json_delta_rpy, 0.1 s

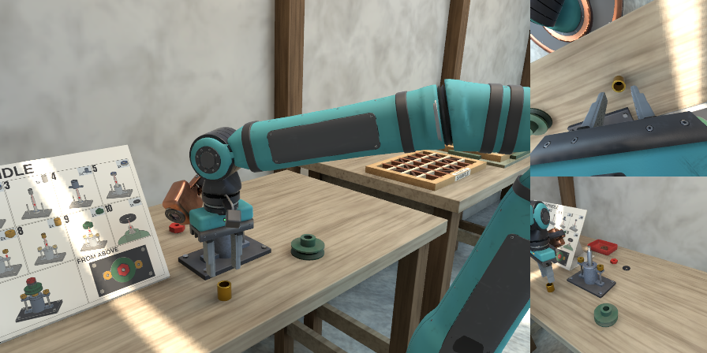R 339 200 70, 0 0 -100, 2 100 0, 43. Base. Camera -326 541 489, 80 -52 -31, -55 -84 0

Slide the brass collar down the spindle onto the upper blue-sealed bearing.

{"arm": {"position": {"x": -0.8, "y": -0.2, "z": -0.1}, "rotation": {"roll": -0.3, "pitch": -0.2, "yaw": -0.2}}}
